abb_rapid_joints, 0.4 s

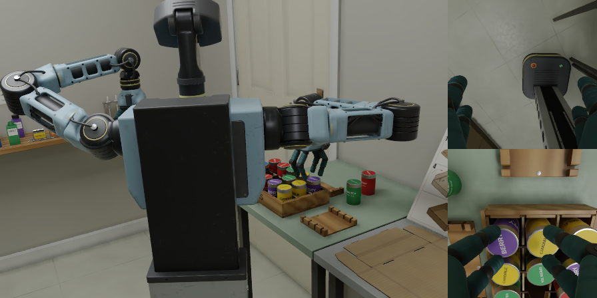R joints 65 83 -68 127 -93 89 104, 369 -311 118, 0 1 -100, -50 86 1, 43, tips 19 -30 131, 19 29 131, -19 30 131, -19 -29 131. L joints 140 64 -111 126 -59 97 -30, 346 223 293, 0 0 -100, 0 -100 0, 112, tips 19 66 131, 19 -66 131, -19 -66 131, -19 66 131. Torso joints 668. Base. Camera -956 -129 649, 95 6 -31, 4 -100 -7
T_ROB_R: MoveAbsJ [65.0,82.9,-67.5,127.4,-93.2,89.4,103.8], vmax, fine, tool0;
T_ROB_R: g_MoveTo 43.2;
T_ROB_R: Set_thumb [19.1,-30.1,131.2];
T_ROB_R: Set_index [18.6,29.3,130.7];
T_ROB_R: Set_middle [-18.6,29.9,130.9];
T_ROB_R: Set_ring [-18.6,-29.3,130.6];
T_ROB_L: MoveAbsJ [139.6,63.5,-111.3,125.5,-59.1,97.3,-30.0], vmax, fine, tool0;
T_ROB_L: g_MoveTo 111.7;
T_ROB_L: Set_thumb [18.6,66.1,131.0];
T_ROB_L: Set_index [18.6,-66.1,131.0];
T_ROB_L: Set_middle [-18.6,-66.1,131.0];
T_ROB_L: Set_ring [-18.6,66.1,131.0];
Set_torso [667.8];
Set_base [0.0,0.0,0.0];

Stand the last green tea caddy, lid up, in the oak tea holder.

T_ROB_R: MoveAbsJ [62.4,93.5,-67.0,114.1,-89.7,85.0,80.8], vmax, fine, tool0;
T_ROB_R: g_MoveTo 43.4;
T_ROB_R: Set_index [18.6,29.5,130.7];
T_ROB_R: Set_middle [-18.6,30.2,130.9];
T_ROB_R: Set_ring [-18.6,-29.5,130.6];
T_ROB_L: MoveAbsJ [139.5,63.5,-111.3,125.5,-59.2,97.3,-30.1], vmax, fine, tool0;
Set_base [0.2,0.1,0.0];
